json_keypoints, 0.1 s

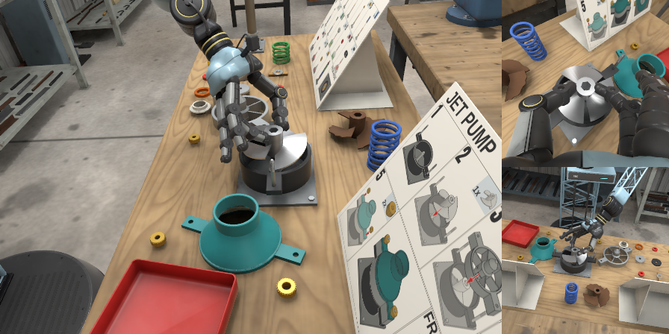R 839 -62 115, 43 -60 -68, -80 -61 3, 30, tips 0 -28 175, 30 95 176, 0 25 178, -30 103 173. Base. Camera 775 -712 536, 2 78 -62, 99 -10 -9
{"arm": {"points": [787.9, 10.0, 196.4, 859.2, -46.9, 114.5, 819.7, -76.9, 116.1], "thumb": [0.0, -27.6, 175.3], "index": [30.3, 95.3, 175.8], "middle": [0.0, 25.3, 178.1], "ring": [-30.3, 103.0, 173.4]}, "base": [0.0, 0.0, 0.000]}

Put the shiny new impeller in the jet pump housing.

{"arm": {"points": [787.3, 11.0, 187.1, 852.8, -50.4, 105.6, 825.2, -71.4, 106.7], "thumb": [0.0, -15.6, 171.3], "index": [30.3, 94.9, 175.9], "middle": [0.0, 5.4, 170.2], "ring": [-30.3, 108.1, 169.9]}}
